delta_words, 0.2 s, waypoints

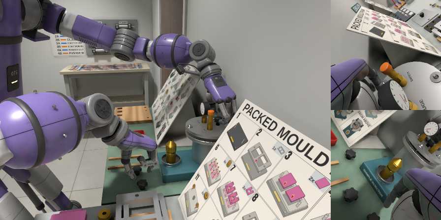R -63 365 485, 6 100 -5, 82 -2 57, 20, tips 15 22 124, 15 71 126, 7 44 74, -10 40 66. L 161 275 596, 14 99 -3, -31 7 95, 5, tips 16 -33 107, 19 -62 109, 6 -44 63, -13 -59 121. Base. Camera 423, 0 37 93, 100 0 0

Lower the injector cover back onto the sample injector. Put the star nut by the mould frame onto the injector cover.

R right 0 close 1t500500500i500500500m500500500r500500500 L up 2 near 1 tipaway 0 close 5t504476485i504524482m500500500r500495502 B500500500
